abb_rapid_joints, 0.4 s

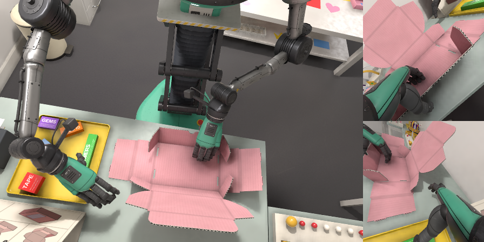R joints 59 40 -66 49 111 -62 -56, 553 -265 819, -22 16 -96, 62 78 -2, 96, tips 15 -36 106, 21 130 107, 4 130 108, -13 130 104, -31 125 83. L joints 14 27 -49 108 0 -64 43, 416 50 776, 3 1 -100, -97 23 -3, 62, tips 15 -8 124, 21 -86 125, 4 -86 125, -13 -86 122, -28 -88 109. Torso joints 313. Base. Camera 680 -75 1524, -43 7 -90, -6 99 10
T_ROB_R: MoveAbsJ [58.7,40.4,-66.2,48.8,110.8,-61.9,-56.3], vmax, fine, tool0;
T_ROB_R: g_MoveTo 96.0;
T_ROB_R: Set_thumb [14.8,-35.9,106.3];
T_ROB_R: Set_index [21.4,130.1,107.3];
T_ROB_R: Set_middle [4.2,130.4,108.1];
T_ROB_R: Set_ring [-12.8,130.4,104.3];
T_ROB_R: Set_little [-30.8,125.2,83.1];
T_ROB_L: MoveAbsJ [14.2,27.3,-48.9,108.0,0.0,-64.4,43.2], vmax, fine, tool0;
T_ROB_L: g_MoveTo 62.5;
T_ROB_L: Set_thumb [14.8,-8.1,124.3];
T_ROB_L: Set_index [21.3,-85.6,125.3];
T_ROB_L: Set_middle [3.9,-85.6,125.0];
T_ROB_L: Set_ring [-12.8,-86.1,122.0];
T_ROB_L: Set_little [-27.7,-87.7,109.5];
Set_torso [313.2];
Set_base [0.0,0.0,0.0];

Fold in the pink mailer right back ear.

T_ROB_R: MoveAbsJ [60.9,38.2,-68.0,47.1,105.0,-62.7,-67.7], vmax, fine, tool0;
T_ROB_R: Set_thumb [14.9,-36.0,106.2];
T_ROB_R: Set_middle [3.8,130.2,108.1];
T_ROB_R: Set_ring [-12.2,130.9,104.0];
T_ROB_R: Set_little [-30.8,124.9,83.4];
T_ROB_L: MoveAbsJ [14.5,27.0,-49.0,106.9,1.1,-64.7,42.6], vmax, fine, tool0;
T_ROB_L: g_MoveTo 63.4;
T_ROB_L: Set_thumb [14.7,-7.6,124.3];
T_ROB_L: Set_index [21.6,-84.5,125.3];
T_ROB_L: Set_middle [3.3,-87.6,126.3];
T_ROB_L: Set_ring [-12.9,-86.3,122.1];
T_ROB_L: Set_little [-27.8,-87.9,108.9];
Set_base [0.1,-0.1,0.0];
